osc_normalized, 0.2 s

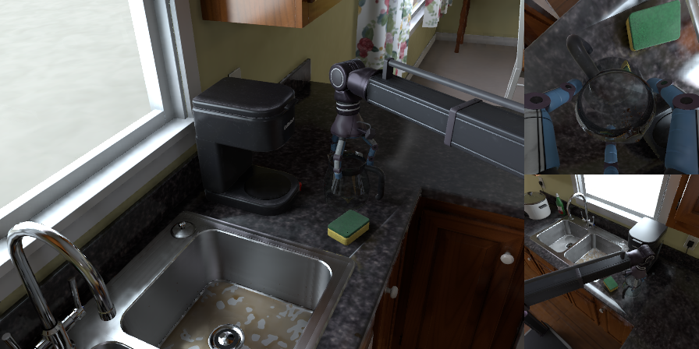R 450 721 1025, -10 -9 -99, -44 90 -3, 102, tips 0 -55 146, 53 33 146, -53 28 147. Camera -589 401 1705, 73 41 -55, 46 -89 -6

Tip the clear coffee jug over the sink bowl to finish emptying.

[0.000, 0.000, 0.000, 0.000, 0.000, 0.000, -0.84, 0.000, -0.054, 0.000, 0.054, 0.019, 0.001, -0.040, 0.027, 0.000]
